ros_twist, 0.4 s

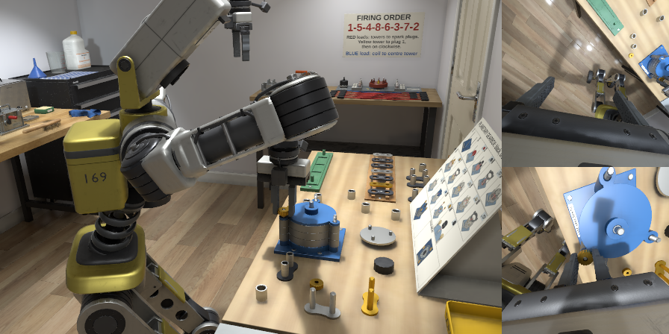R 331 -101 922, 0 0 -100, 84 -55 0, 26. L 339 340 1229, 0 0 -100, 0 -100 0, 110. Base. Camera 54 -972 1366, 21 91 -35, 97 -24 -3

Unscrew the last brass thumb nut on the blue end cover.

right_twist: {linear: {x: 0.000, y: 0.000, z: 0.000}, angular: {x: 0.00, y: 0.00, z: 2.18}}
right_gripper: {position: 0.000}
left_twist: {linear: {x: 0.000, y: 0.000, z: 0.000}, angular: {x: 0.00, y: 0.00, z: 0.00}}
left_gripper: {position: 0.110}
cmd_vel: {linear: {x: 0.000, y: 0.000}, angular: {z: 0.000}}
